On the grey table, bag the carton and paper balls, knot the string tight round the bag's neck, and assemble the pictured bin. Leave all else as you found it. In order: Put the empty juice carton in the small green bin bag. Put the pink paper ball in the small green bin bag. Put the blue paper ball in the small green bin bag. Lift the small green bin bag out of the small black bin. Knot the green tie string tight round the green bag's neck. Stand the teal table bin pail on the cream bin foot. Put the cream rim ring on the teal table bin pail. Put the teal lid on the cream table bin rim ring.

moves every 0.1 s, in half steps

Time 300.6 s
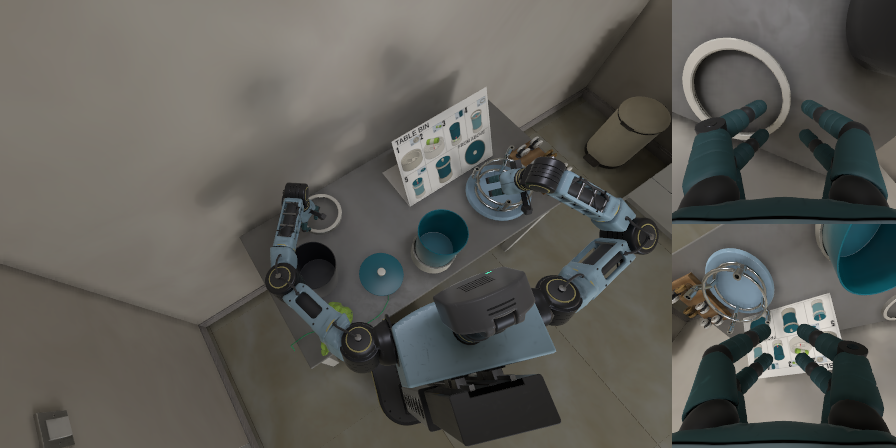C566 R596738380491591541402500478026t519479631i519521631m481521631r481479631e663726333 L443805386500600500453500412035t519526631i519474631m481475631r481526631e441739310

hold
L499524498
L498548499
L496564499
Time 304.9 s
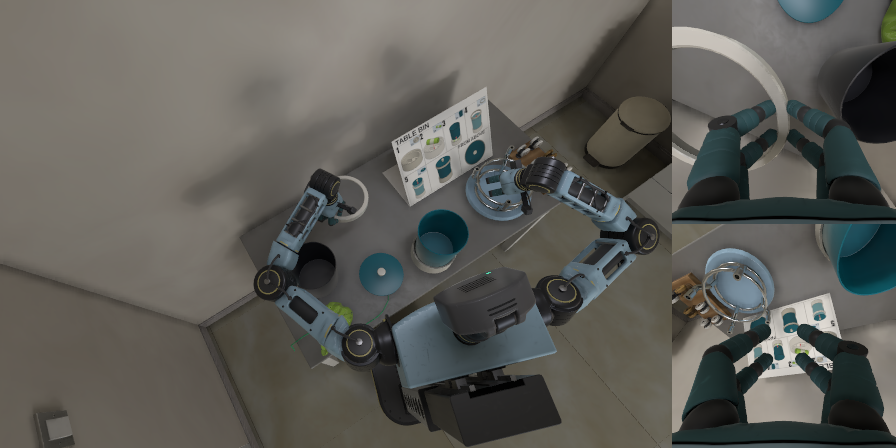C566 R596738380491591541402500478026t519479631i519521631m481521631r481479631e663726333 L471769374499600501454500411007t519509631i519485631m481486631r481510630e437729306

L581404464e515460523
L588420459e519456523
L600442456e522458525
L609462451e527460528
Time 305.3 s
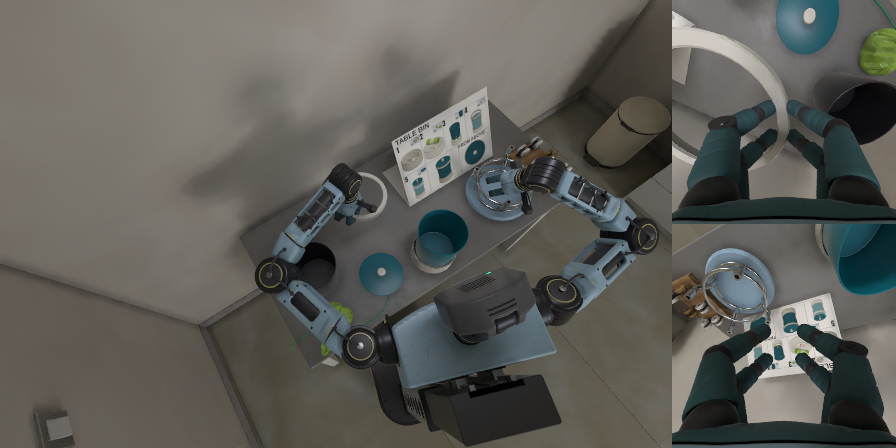C566 R596738380491591541402500478026t519479631i519521631m481521631r481479631e663726333 L485757369499600501454500411007t519509631i519485631m481486631r481510630e440721310

L618480448e532468532
L623492445r500480490e540476538
L625500444e545484541
L625504444
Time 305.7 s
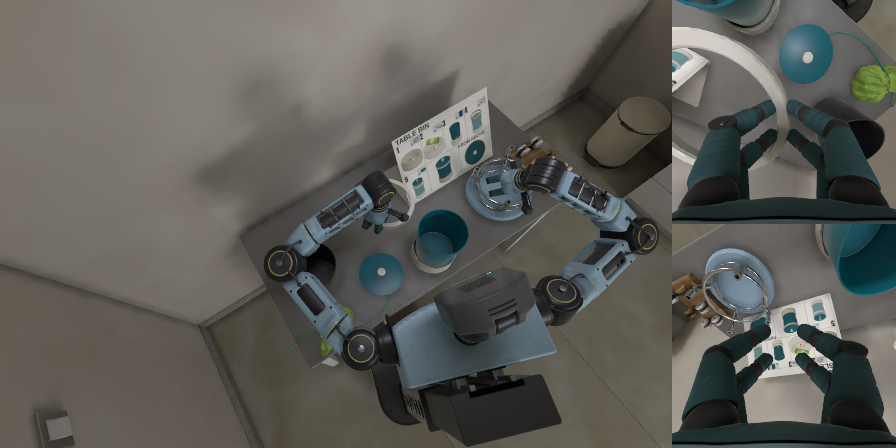C566 R596738380491591541402500478026t519479631i519521631m481521631r481479631e663726333 L509755359499600500454500411007t519509631i519485631m481486631r481510630e446717316

L625508444
L625508444
L627510444
L627512444
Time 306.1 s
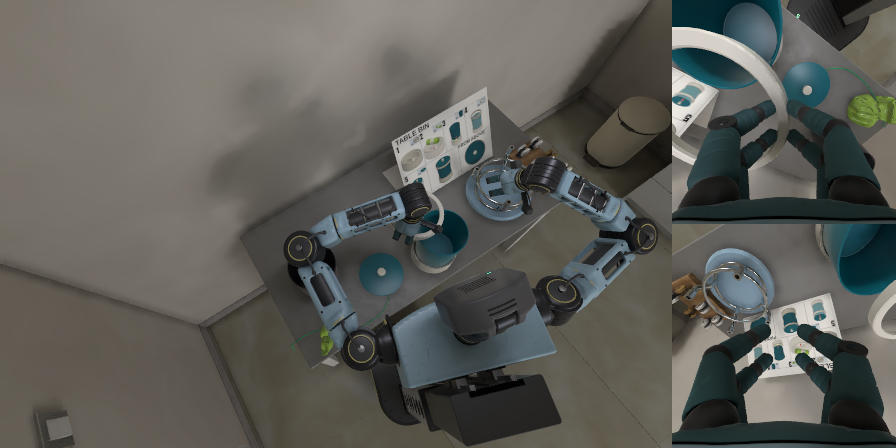C566 R596738380491591541402500478026t519479631i519521631m481521631r481479631e662727333 L528757352499600500454500411007t519509631i519485631m481486631r481510630e458715325

L625512444
L618512446
L582506461
L543502477e536494510
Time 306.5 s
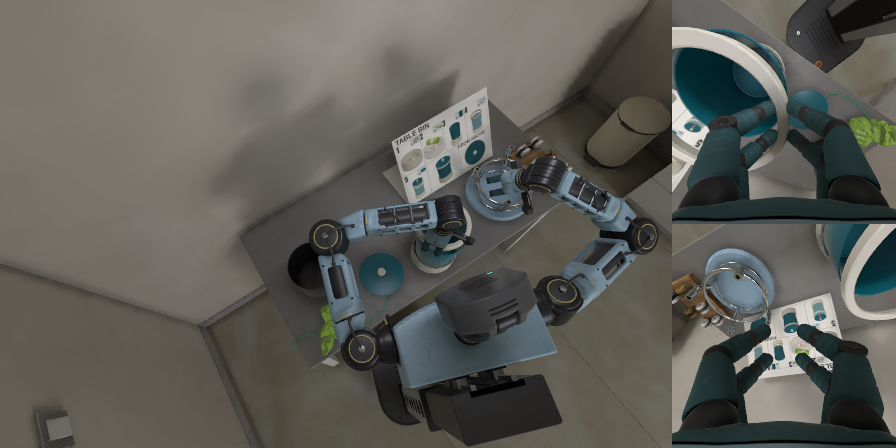C566 R596738380491591541402500478026t519479631i519521631m481521631r481479631e662727333 L549759343499600500454499411007t519509631i519485631m481486631r481510630e474715331

Le509492502
hold
hold
L500516492502500493500
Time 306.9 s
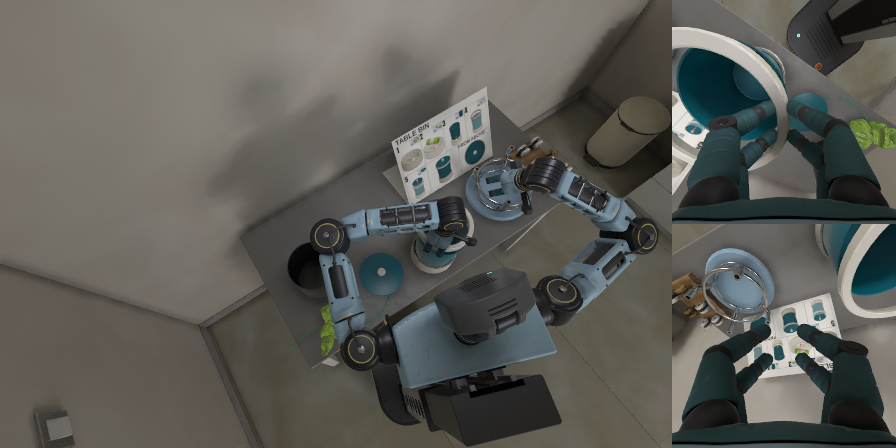C566 R596738380491591541402500478026t519479631i519521631m481521631r481479631e662726333 L549759342500600500454500411007t519509631i519485631m481486631r481510630e475714332

L502534485504500486500
L500548485
L499546490
L498532494
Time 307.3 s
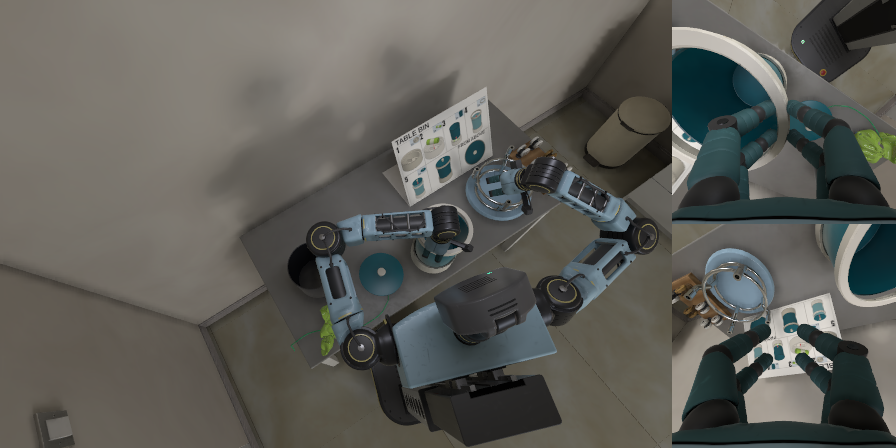C566 R596738380491591541402500478026t519479631i519521631m481521631r481479631e663726333 L550767341505600502454504411007t519509631i519485631m481486631r481510630e471718331

L499516496t500483491i500527486
hold
hold
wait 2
L499500498
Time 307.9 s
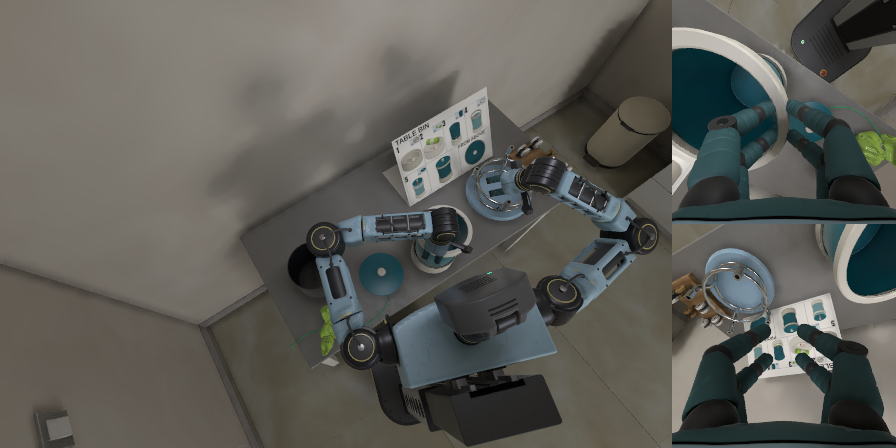C566 R596738380491591541402500478026t519479631i519521631m481521631r481479631e663726333 L550768341506600502454504411007t519508631i519485631m481486631r481510630e471719331

L499504498
L499508498
L498512499
L497512497
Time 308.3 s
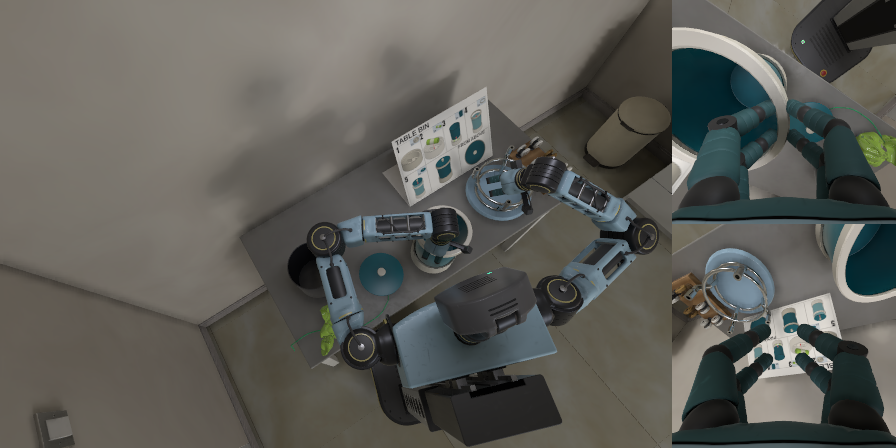C566 R596738380491591541402500478026t519479631i519521631m481521631r481479631e663726333 L550769341506600502454504411007t519508631i519485631m481486631r481510630e471720331

L497512497
L499512496
L499514498r500481491
L499514498
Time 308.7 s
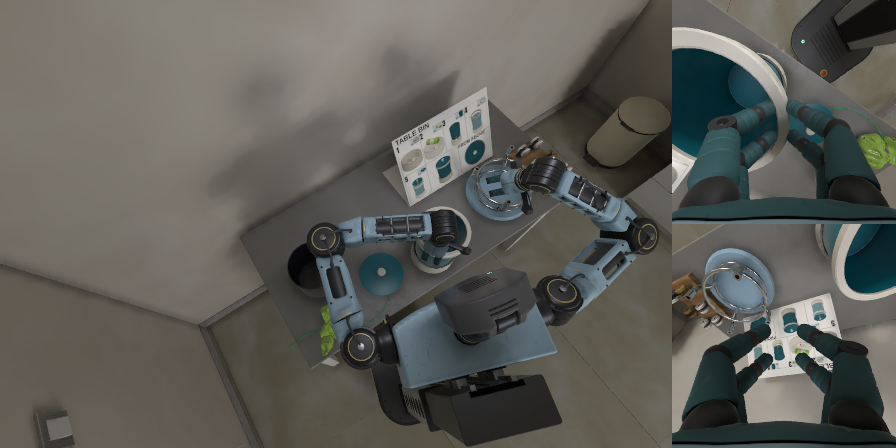C566 R596738380491591541402500478026t519479631i519521631m481521631r481479631e663726333 L550772341505600502454504411007t519508631i519485631m481486631r481510630e471721331

L499498498
hold
hold
hold
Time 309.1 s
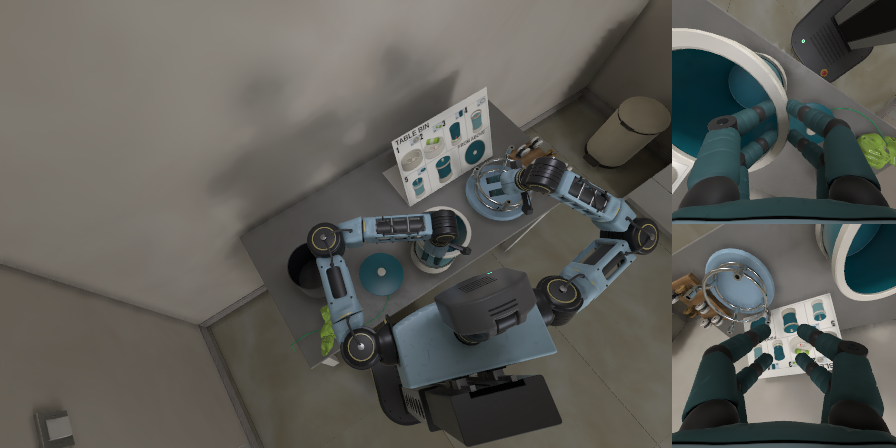C566 R596738380491591541402500478026t519479631i519521631m481521631r481479631e663726333 L550771341505600502454504411007t519508631i519485631m481486631r481510631e471721331

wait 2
Lt499484492i500525487m500520491r500483492
Lt500493497i500512496m500509497r500492497
Lt500501500i500499500m500499500r500501500
Lt500503500i500497500m500497500r500503500
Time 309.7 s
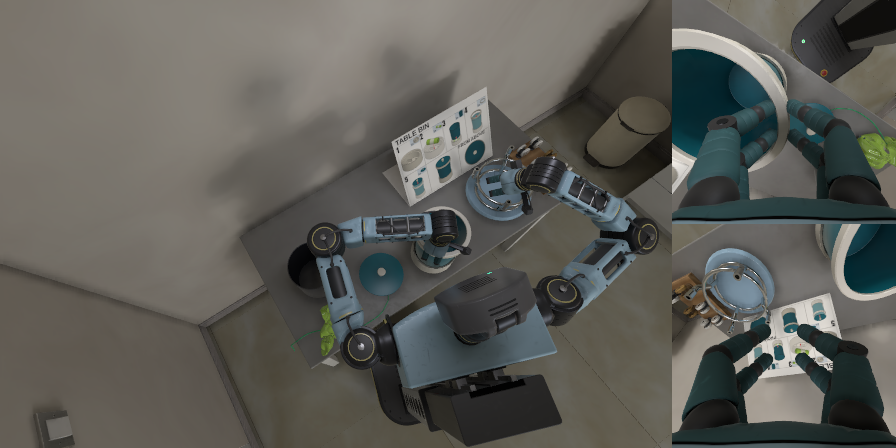C566 R596738380491591541402500478026t519479631i519521631m481521631r481479631e663726333 L550771341505600502454504411009t520509631i519484632m481485631r481511631e471721331

Lt500504500i500496500m500496500r500504500
Lt500513500i500490499m500489500r500511500
Lt499512500
Li500497500m500496500
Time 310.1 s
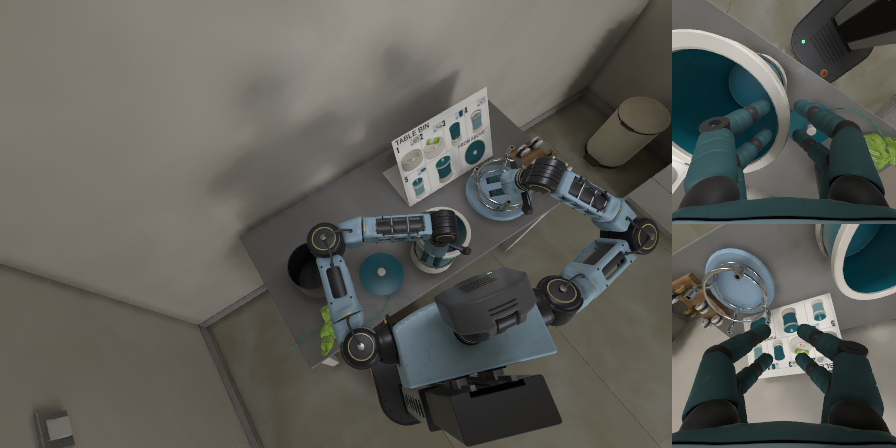C566 R596738380491591541402500478026t519479631i519521631m481521631r481479631e663726333 L550771341506600502454504411028t519520631i519476631m481477631r481520631e471721331

hold
Li500502500
hold
hold
L493464498t500508500i500492500m500492500r500509500
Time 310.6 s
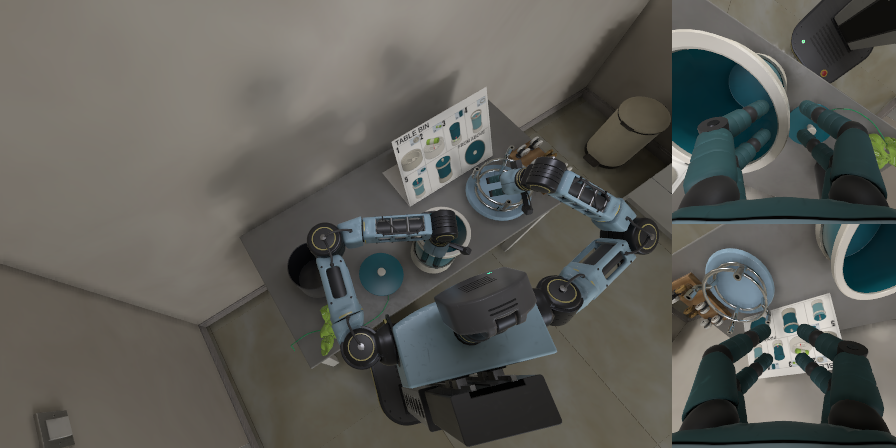C566 R596738380491591541402500478026t519479631i519521631m481521631r481479631e663726333 L550771341506600502454504411031t519524631i519477631m481476631r481523631e471721331

L483432499500502500500t500510500i500490500m500490500r500510500
L452428500500506500500t500508500
L419452501501508502500
L392476503499510502500m500498500
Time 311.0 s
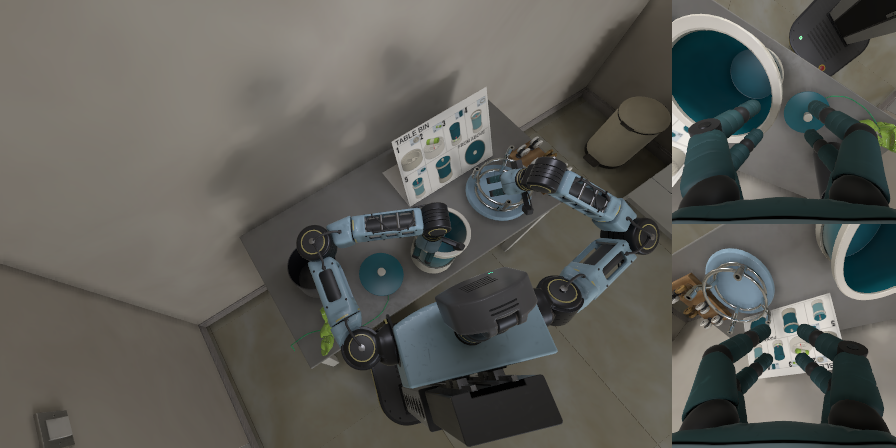C566 R596738380491591541402500478026t519479631i519521631m481521631r481479631e663726333 L541761341506600502451504413049t519533631i519467631m481467631r481532631e465717329

L382492504499512504500
L390514503499514504500
L406538501499514504500
L427570501499512504500e444534458
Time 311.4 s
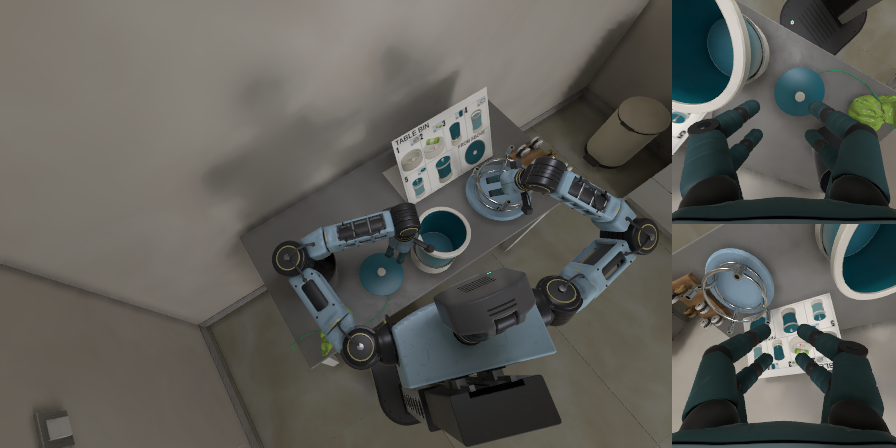C566 R596738380491591541402500478026t519479631i519521631m481521631r481479631e663726333 L525763342505600501445504416050t519533631i519467631m481467631r481533631e450720320

L446594499499512504500e458538464
L456608500499512504500
L460612499499512504500
L462612499501512504500
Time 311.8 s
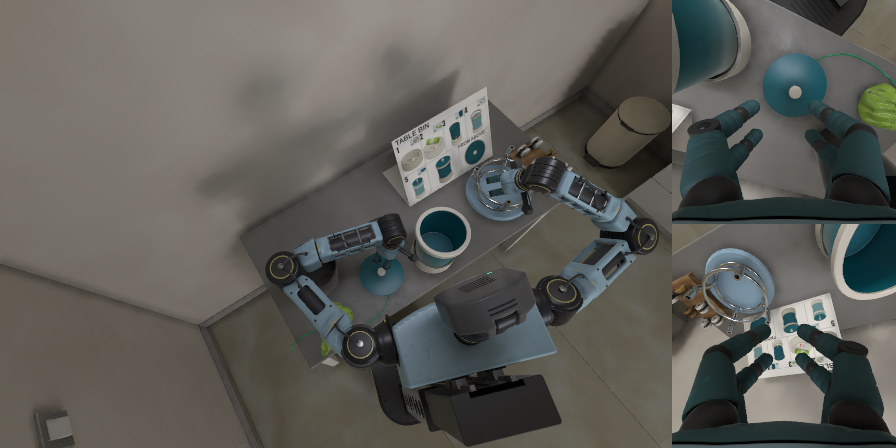C566 R596738380491591541402500478026t519479631i519521631m481521631r481479631e663726333 L515783342502600500438501421050t519533631i519467631m481467631r481533631e444728314

L462614499501512504500
L462612499501512502500
L464606498501512502500
L474574497
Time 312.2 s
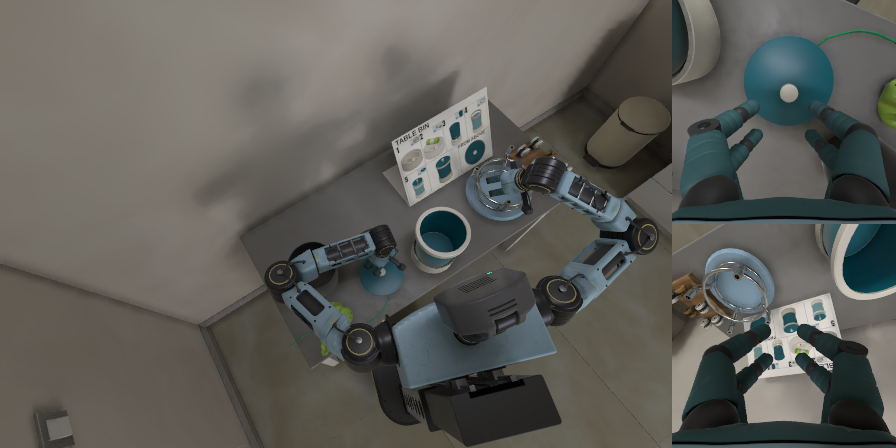C566 R596738380491591541402500478026t519479631i519521631m481521631r481479631e663726333 L509800343501600500433500425050t519533631i519467631m481467631r481533631e441736310

hold
hold
L499500498
hold
L499502498
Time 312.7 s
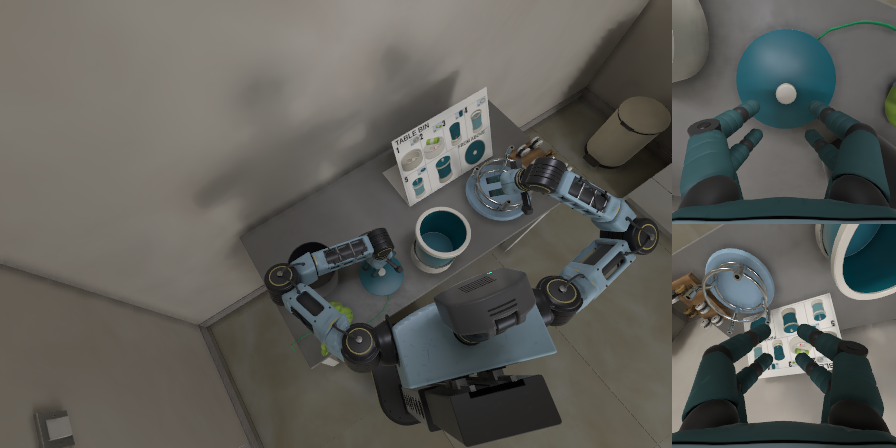C566 R596738380491591541402500478026t519479631i519521631m481521631r481479631e663726333 L508805342500600500432500426050t519533631i519467631m481467631r481533631e440738308

L498520499
L498540499e507510504
L498552499
L498554501501500502500
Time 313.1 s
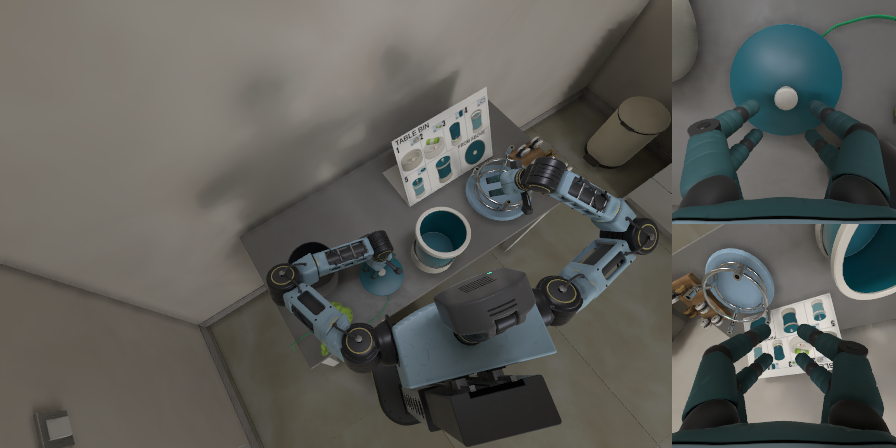C566 R596738380491591541402500478026t519479631i519521631m481521631r481479631e663726333 L507812343500600500432500426050t519533631i519467631m481467631r481533631e441739309

L498554499
L499550498
L499534498
hold
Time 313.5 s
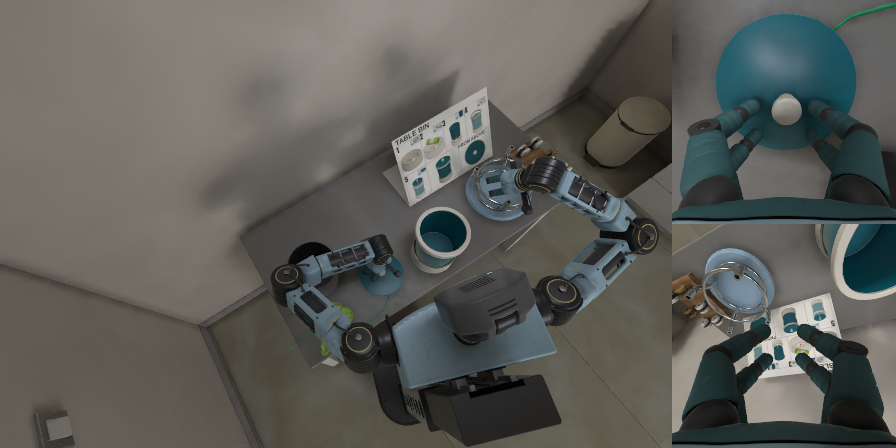C566 R596738380491591541402500478026t519479631i519521631m481521631r481479631e663726333 L507819343499600500432499426050t519533631i519467631m481467631r481533631e442743309

hold
hold
Lt500495500i500505500m500505500r500495500
hold
L499500498t500495500i500505500m500505500r500495500
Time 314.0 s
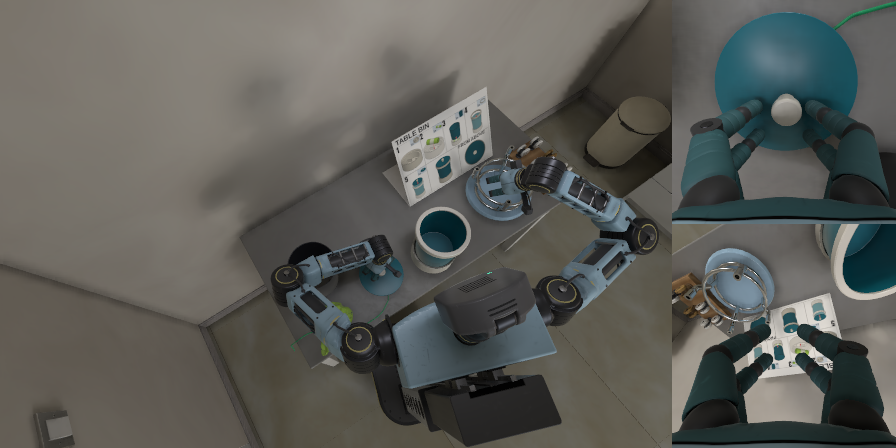C566 R596738380491591541402500478026t519479631i519521631m481521631r481479631e663726333 L507820343500600500432500426042t519529631i519471631m481471631r481529631e442743309

Lt500495500i500505500m500505500r500495500
Lt500495500i500505500m500505500r500495500
Lt500495500i500505500m500505500r500495500
Lt500495500i500505500m500505500r500495500
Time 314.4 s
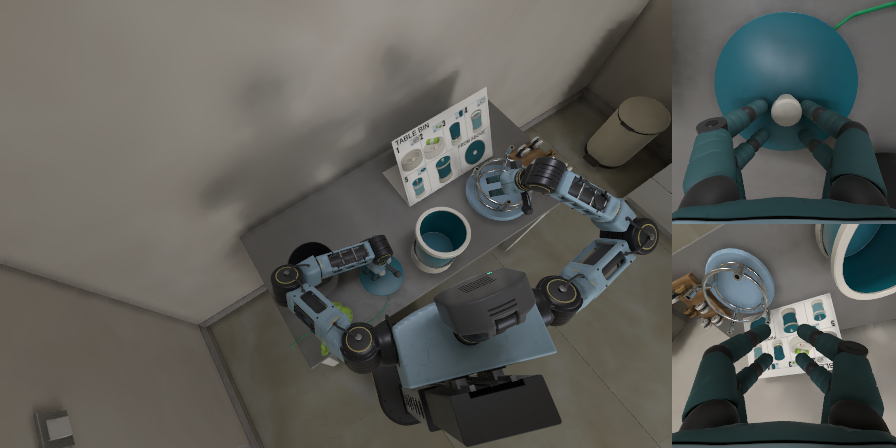C566 R596738380491591541402500478026t519479631i519521631m481521631r481479631e663726333 L507820343500600500432500426031t519523631i519476631m481476631r481524631e442743309

Lt500495500i500505500m500505500r500495500
Lt500495500i500505500m500505500r500495500
Lt500495500i500505500m500505500r500495500
Lt500500499i500501500m500505500r500495500
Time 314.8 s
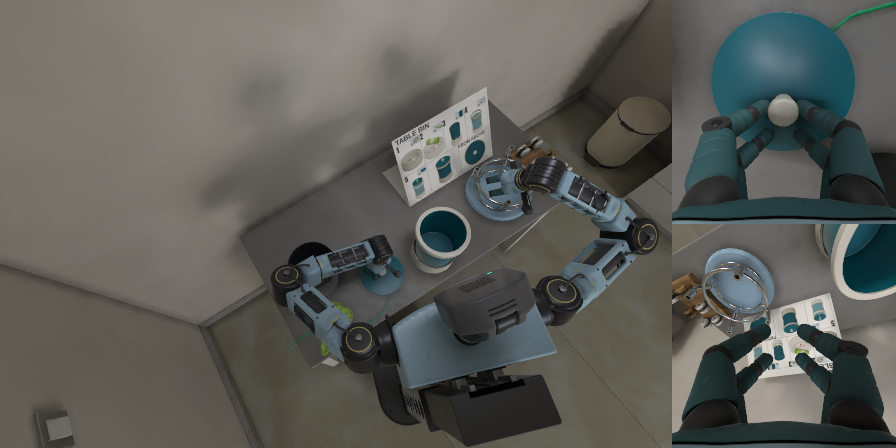C566 R596738380491591541402500478026t519479631i519521631m481521631r481479631e663726333 L507820343500600500432500426023t519519631i519479632m481482631r481518631e442743309

Lt500501500m500505500r500495500
Lm500505500r500495500
Lm500505500r500495500
Lm500505500r500495500
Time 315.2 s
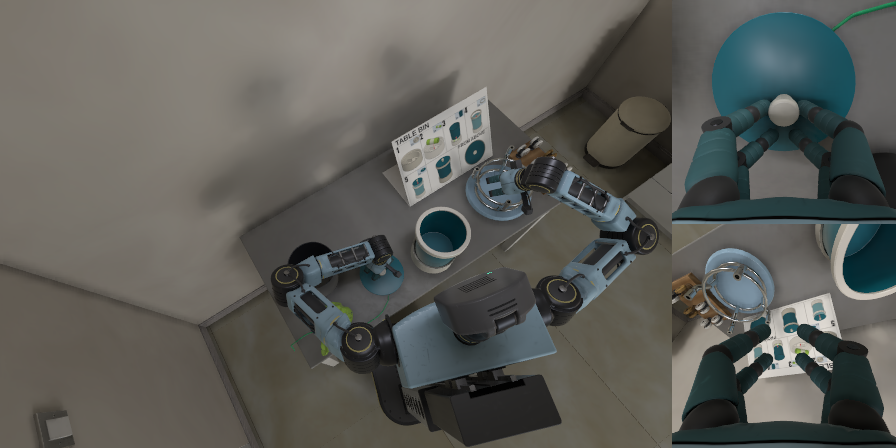C566 R596738380491591541402500478026t519479631i519521631m481521631r481479631e663726333 L507820343500600500432500426025t519520631i519479632m481487631r481513631e442743309

Lm500505500r500495500
Lm500505500r500495500
Lm500505500r500495500
Lm500505500r500495500
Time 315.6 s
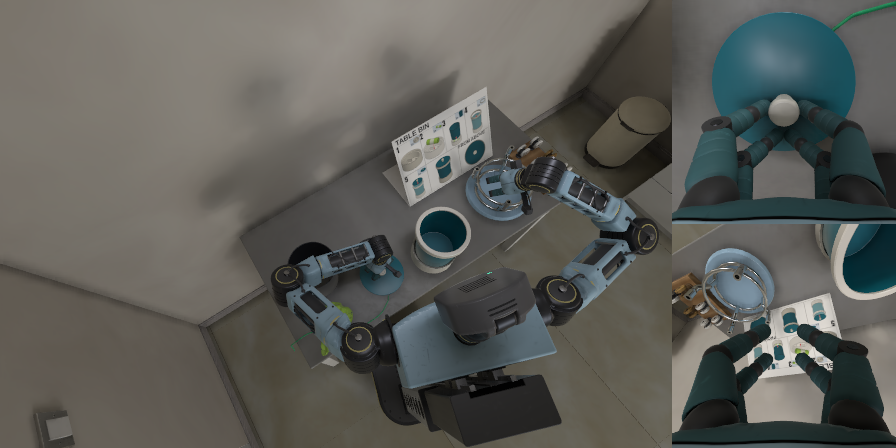C566 R596738380491591541402500478026t519479631i519521631m481521631r481479631e663726333 L507820343500600500432500426025t519520631i519479632m481493631r481507631e442743309

Lt500496499i500506498m500504498r500497498
Lt500491497i500513496m500510495r500490495
Lt500488495i500518493m500515491r500485491
Lt500489496m500515492
Lt500489496i500518493m500515492r500485492
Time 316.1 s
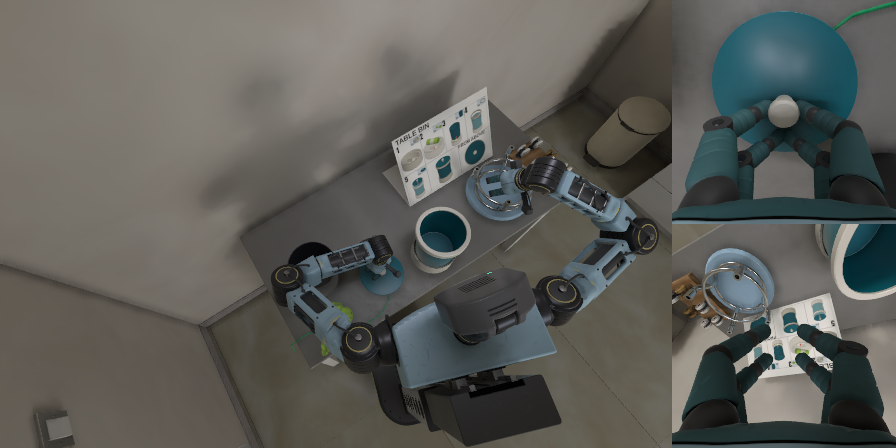C566 R596738380491591541402500478026t519479631i519521631m481521631r481479631e663726333 L507820343499600500432500426018t519517630i519482630m481495630r481506630e442743309

hold
Lm500516492r500485492
Li500518493r500484492
Lm500516491
Lt500489496i500519492r500484491
Lm500517490
L499492498
L500454500
L502412501
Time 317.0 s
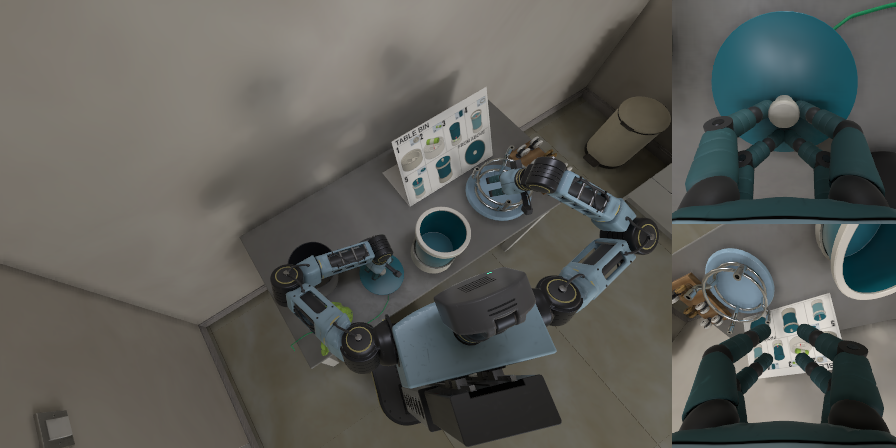C566 R596738380491591541402500478026t519479631i519521631m481521631r481479631e663726333 L507818343500600500432500426018t519517630i519483630m481495630r481506630e442743309

L506382507
L509372510e495446512
L510370512e501440516
L510370514
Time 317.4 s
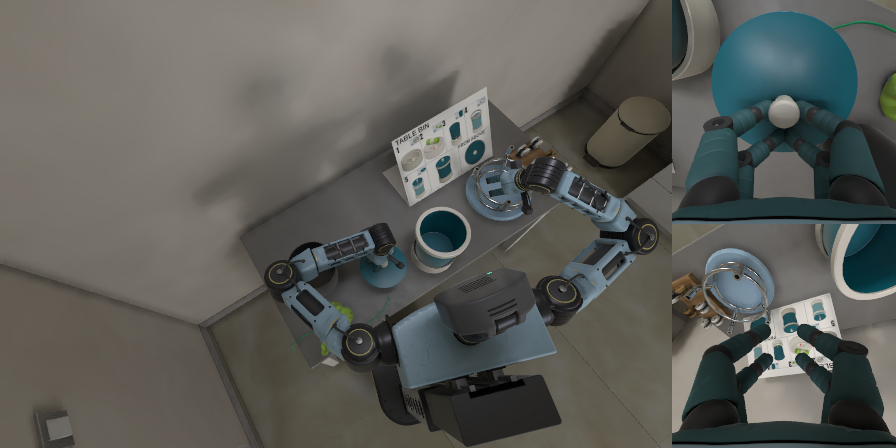C566 R596738380491591541402500478026t519479631i519521631m481521631r481479631e663726333 L509797345500600501432500426018t519517630i519483630m481495630r481506630e441734310

L512370513
L512370513
L512372511
L514374513
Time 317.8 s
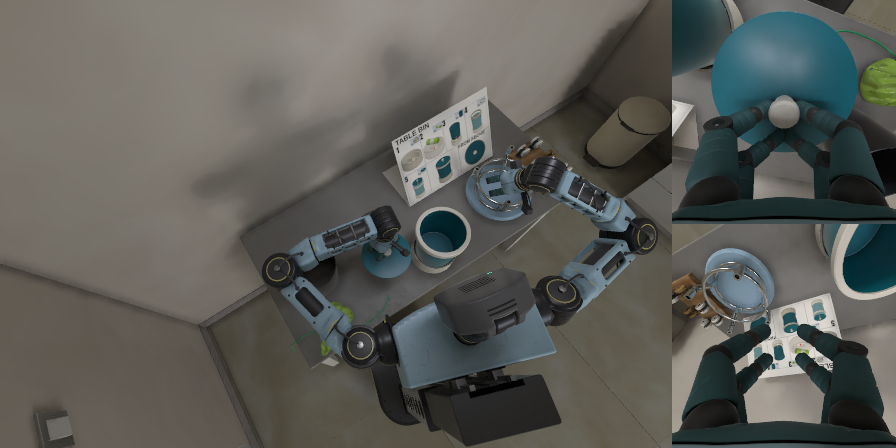C566 R596738380491591541402500478026t519479631i519521631m481521631r481479631e662727333 L511774347500600501432500426017t519517630i519483630m481495630r481506630e442725313

L525386515
L539400518e541450534
L558424520e559454543
L576444525
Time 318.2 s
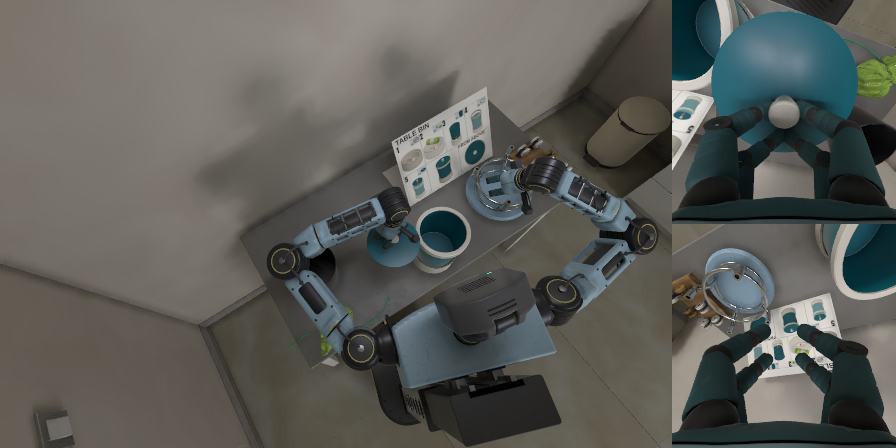C566 R596738380491591541402500478026t519479631i519521631m481521631r481479631e663726333 L517756351499600500432500426017t519517630i519483630m481495630r481506630e449716319

L596468528
L611484530
L620494531
L624498532
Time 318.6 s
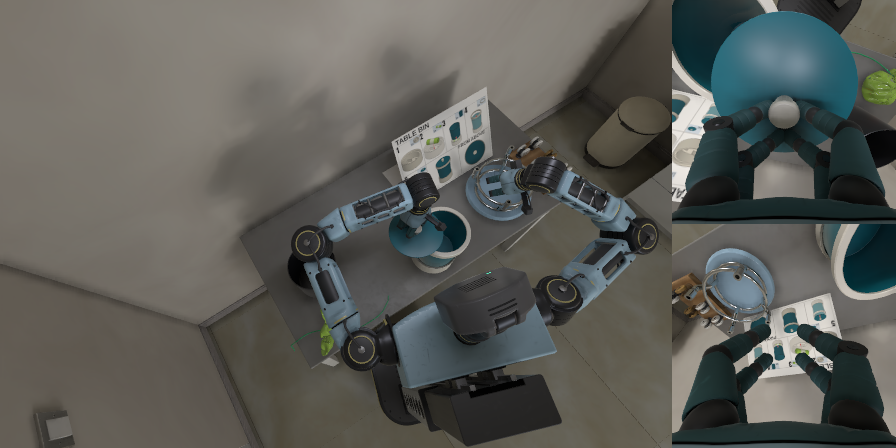C566 R596738380491591541402500478026t519479631i519521631m481521631r481479631e662726333 L535752356499600499432499426017t519517630i519483630m481495630r481506630e466712328

L624500532
L615502529e613490521
L579502520
L540502509
